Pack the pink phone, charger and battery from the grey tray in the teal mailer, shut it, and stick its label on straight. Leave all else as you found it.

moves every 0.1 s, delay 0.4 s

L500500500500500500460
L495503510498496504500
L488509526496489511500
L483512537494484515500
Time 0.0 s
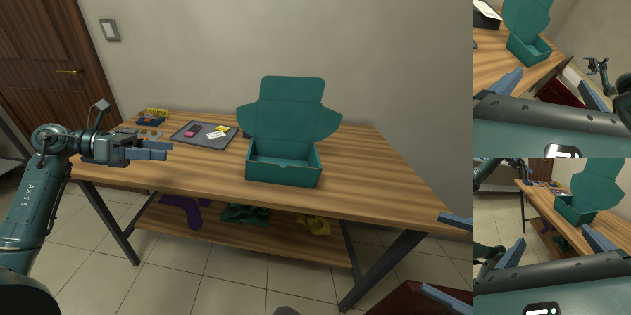C536 R577571289432525568557461572110e609588184 L461559341597520515522462410110e400596274

L481513539494482516500
L480513539494482517500
L479513538494482517500
L479512538494482516500
L479512538494482516500
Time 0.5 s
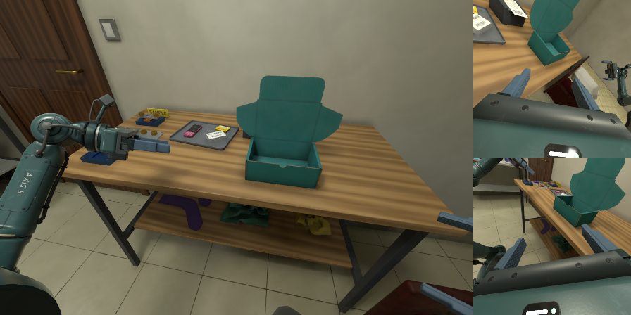C536 R577571289432525568557461572110e609588184 L455563352588537529543461419078e395590277

L479512538493483517500
L479512537493483517500
L478511537494482517500
L478511536494482517500
L479510536494482517500
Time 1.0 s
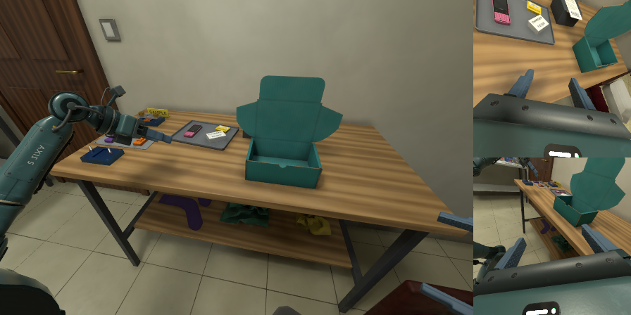C536 R577571289432525568558461572110e609588184 L444570373560565547577471443070e390576285

L479510536494483517500
L485507526496487512500
L494503511498494506500
hold
hold
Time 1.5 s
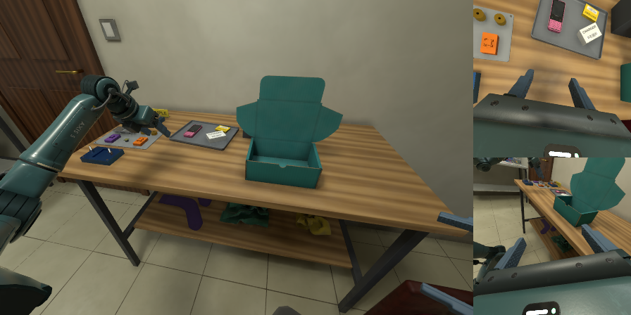C536 R577571289432525568558461572110e609588184 L431576392520584551596493474070e398567300

L501500500
hold
B501500500
B509503497
B522508492
B537512487
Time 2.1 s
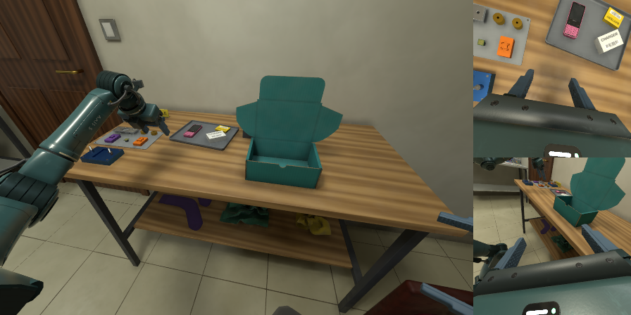C536 R577571289432525568557461572110e609588184 L428577396509587549598500483070e404564306

L500502502500500500500 B547515483
L500501501 B554517481
B555518480
B551517481
B543514484
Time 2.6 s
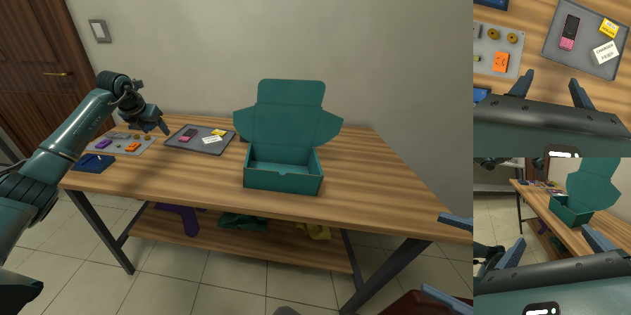C536 R577571289432525569558461572110e610588182 L428577397509587549598500483070e404564303

B531510489
B517506494
hold
hold
hold
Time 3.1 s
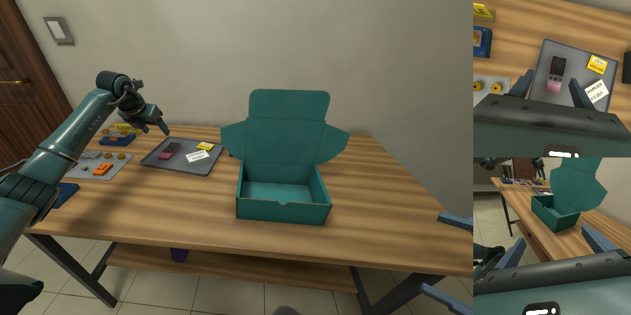C536 R577571289432525568557461572110e609588183 L428578396509587549598500483070e404564305

hold
hold
hold
L511515498
L520527497
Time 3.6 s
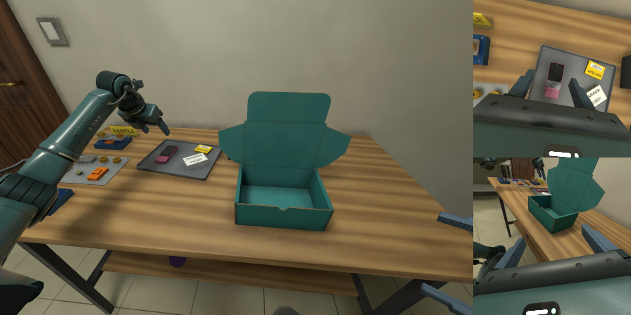C536 R577571289432525568557461572110e609588184 L428577396509587549598500483070e404564306

L516522498
hold
hold
hold
L502515506500501500500
L504530512500502500500
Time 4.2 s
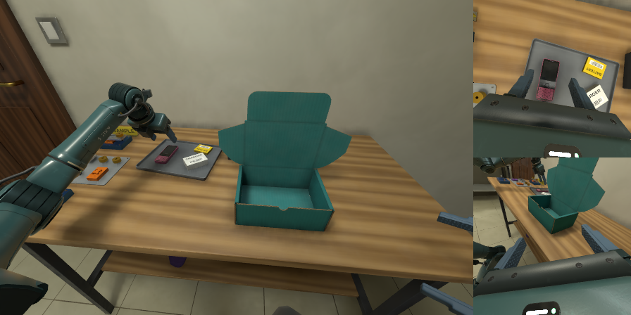C536 R577571289432525568558461572110e609588184 L434585396508587549599500483070e404568305

L504535514500502500500
L503528511500501500500
L502521508500501500500
L501516506
L501509503
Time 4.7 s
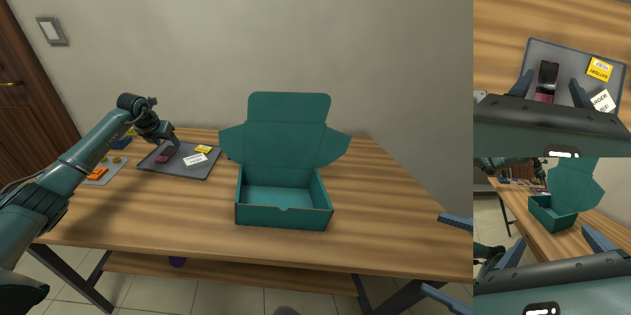C536 R577571289432525568558461572110e609588183 L435595400510587549598500481070e407571305

L500508500500500500471
hold
L499508500
hold
hold
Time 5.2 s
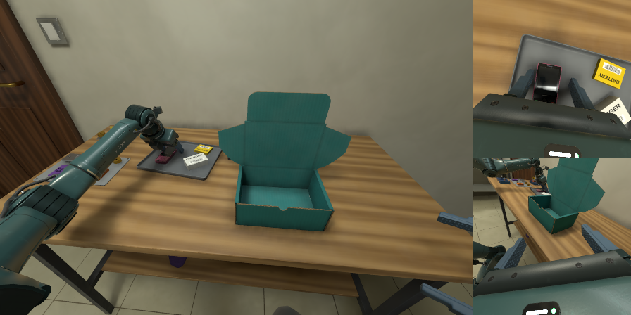C536 R577571289432525569557461572110e609588184 L436600403511586550598499480066e409572306

hold
hold
L498508500498499501493
L498508500498499501504
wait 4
L499491499
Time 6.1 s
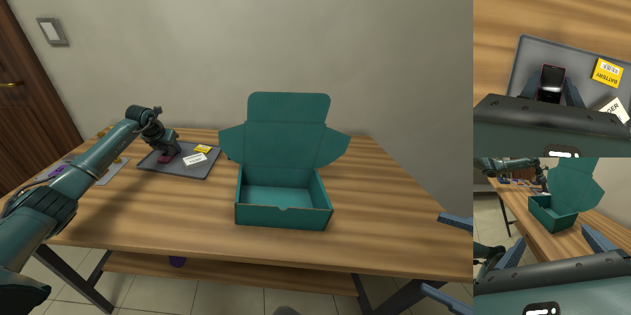C536 R577571289432525569558461572110e609588184 L436600403511586550598499480045e409572306

L500475496
L506461488499499501500
L512459477498499501500
L516461470497498500500
L519462466497498500500e499493502
L521465463497498500500
L523470462497498500500
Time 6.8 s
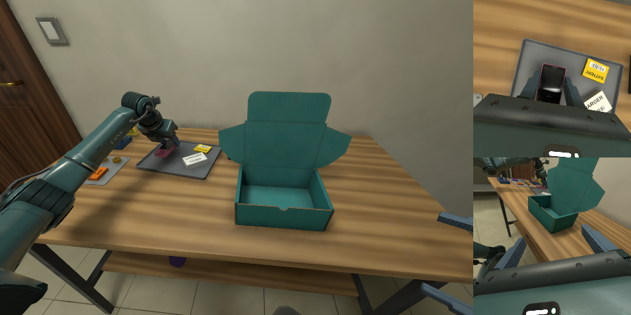C536 R577571289432525568557461572110e609588184 L438589399509587548598500481045e408569307

L524476461497498500500e496488502
L526483459e490481500
L528492457498499500500e487479498
L530499455e489480498
L532504455e494481500
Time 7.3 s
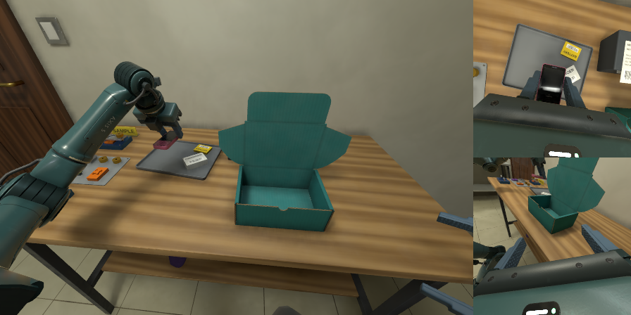C536 R577571289432525568557461572110e609588183 L449571380507589544599500484045e407566307

L534507456499500499500e500483503
L537508461499499499500e507485508
L541508466e517487514
L545508472500499499500e526485518
L548508478501499499500e533482520
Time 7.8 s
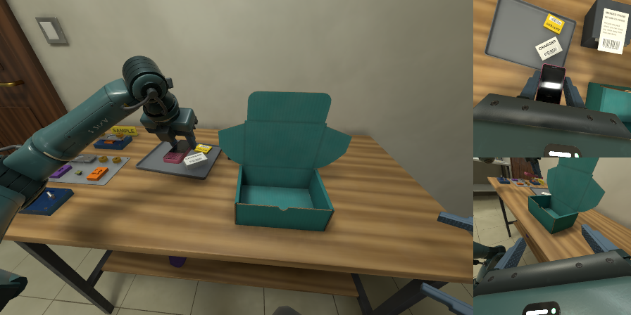C536 R577571289432525568557461572110e609588184 L465569358505590543599501486045e402556307

L550507484502499499500e539484520
Re499499499 L552507488502499499500e546484519
L554506490502499499500e551487517
L555507491502499499500e552489513
L555507491503499499500e555487508
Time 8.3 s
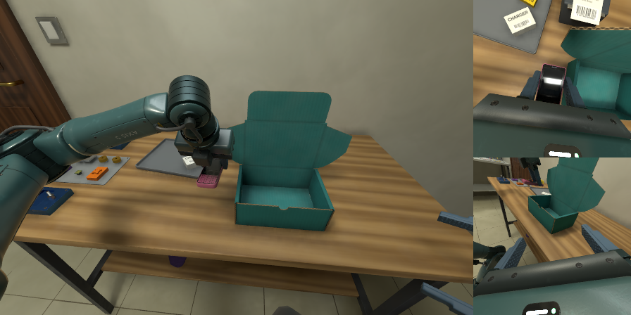C536 R577570289432525568558461572110e610588184 L491573343505589545599500489045e417545317

L550506491503499499500e552491504
L531504494e533498501
L511500498
L500500500500500500500
hold
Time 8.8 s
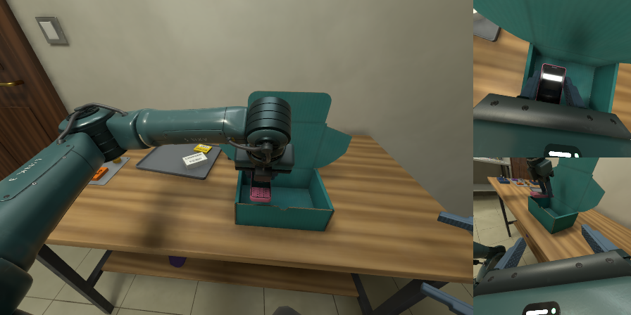C536 R577570289432525568558461572110e610587184 L517576339504587549600500492045e439539323

hold
hold
L500510509
L501521516
L501527516
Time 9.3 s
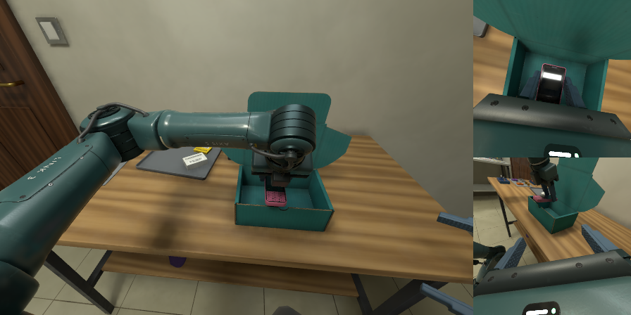C536 R577571289432525568558461572110e609588183 L523577339504587550600500493045e448539323

L502527511
L502529507
L501529504
L500527502
L500522502
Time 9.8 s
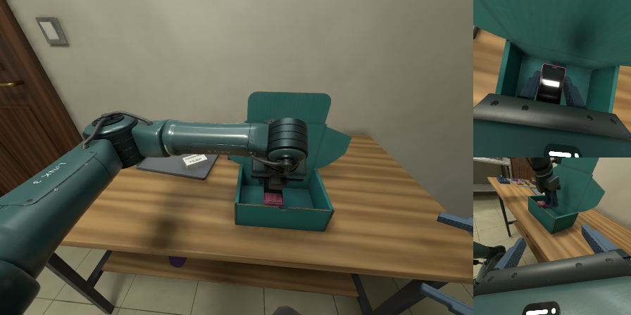C536 R577571289432525568558461572110e609588183 L523586344503587550600500493046e447543323

L500516501
L500512500
L500510499
L500510499497501500510
hold
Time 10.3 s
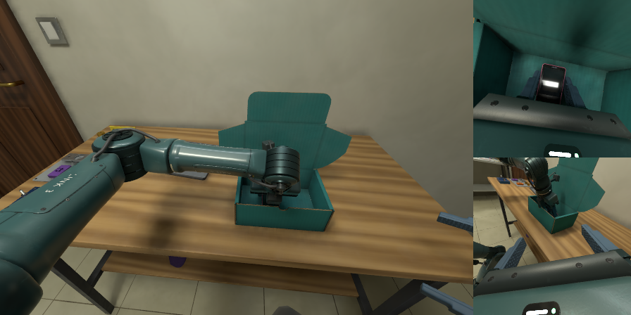C536 R577571289432525568557461572110e609588183 L523600347503586551600500493046e447551323

hold
L496510500497499500500
hold
hold
L496491498
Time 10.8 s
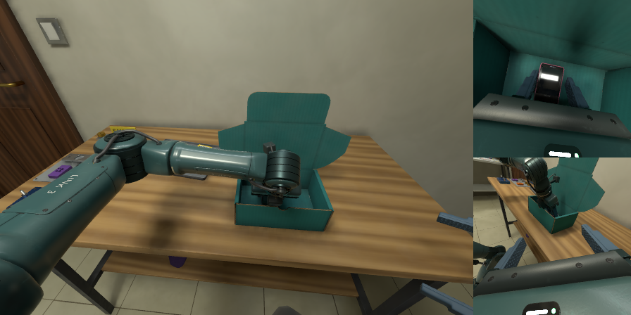C536 R577571289432525569558461572110e609588184 L524600347504585552600500492055e447551323

L496473497
L498458495
L498456491500500500500
L492461488500502500500
L483469488501504500519
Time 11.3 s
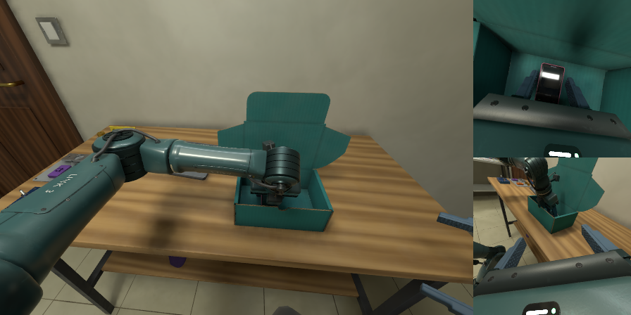C536 R577571289432525568557461572110e609588183 L523595346504587550600500492056e447549323

L468480499501508500500
L457489512501512500500
L452493518502514499500e436499486
Re500500500 L452494518502514499500e436500480
L452494518502514500500e438500474
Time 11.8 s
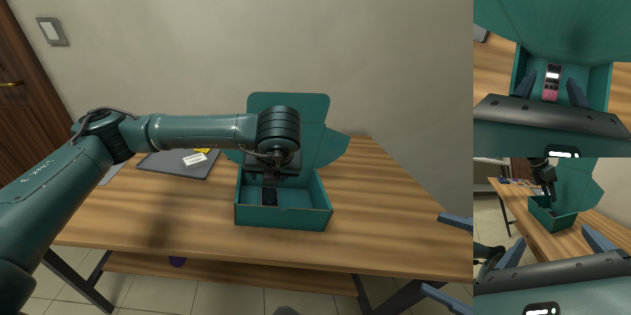C536 R577571289432525568557461572110e609588184 L516577341508586550599500486068e438540323

L452495519501515500500e443504470
L454497521502516500500
L457502524502518500500
L463509529502520500500
L467514534502522499500
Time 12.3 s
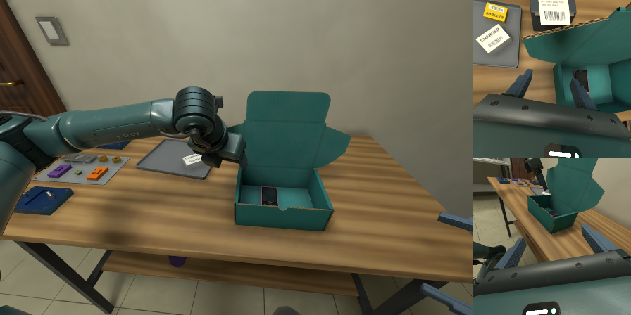C536 R577570289432525568558461572110e609588184 L492573350521584549593499463075e411540314

L469519535502522500500
L469521536502521500500
L469522536501519501500
L471522534501516501500
L483514521501509501500
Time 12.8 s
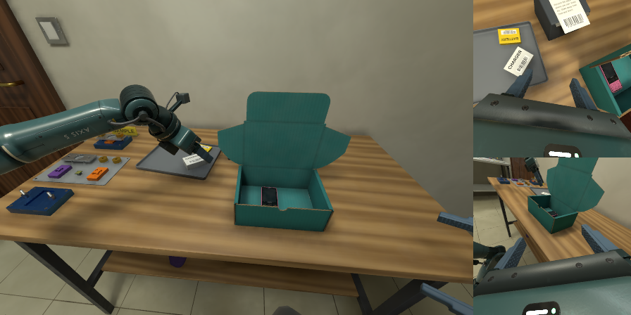C536 R577571289432525568558461572110e609588184 L471577364539582541573498432075e391544299

L494505507
hold
hold
L500500500500500500500
hold
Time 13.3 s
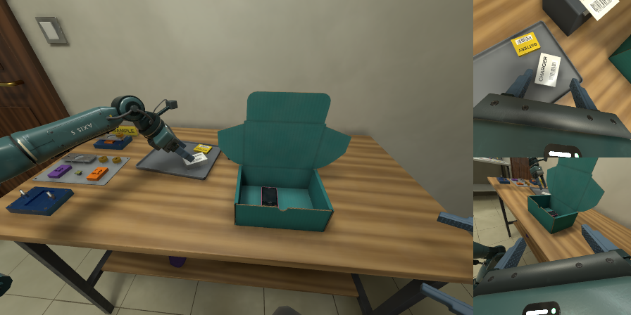C536 R577571289432525568558461572110e609588184 L458586379549582530553500415075e392549299

L501502501
L505511507
L509521514
L510524513
L508522507
L505517503
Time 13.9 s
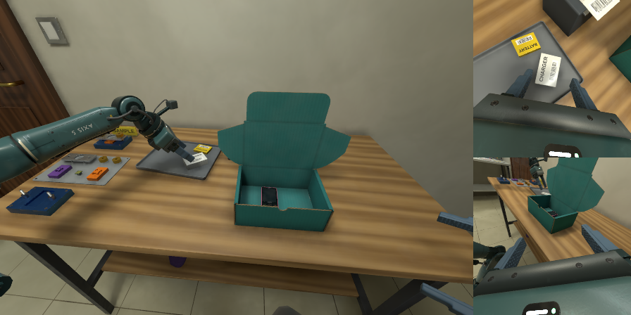C536 R577571289432525568557461572110e609588184 L458587379549582531553500415075e392549299

L504513503
L502507502
L501503500
hold
L500500500500501500472
